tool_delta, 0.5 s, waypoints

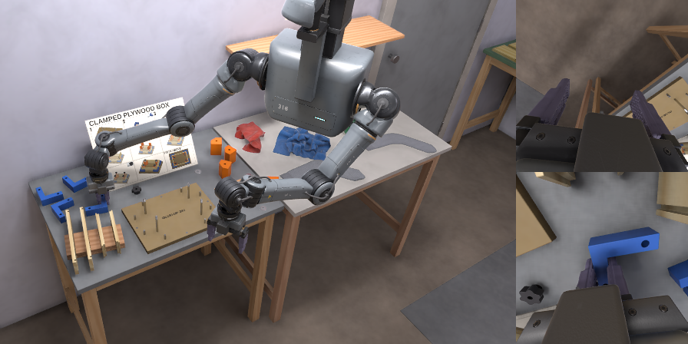R -491 1391 1416, 0 100 0, -93 0 -37, 19. L 1 1155 1031, 0 100 0, -91 0 41, 94. Base. Camera 1420, 5 64 76, 100 -8 0

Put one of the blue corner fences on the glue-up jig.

R500500413500500500481 L500500498
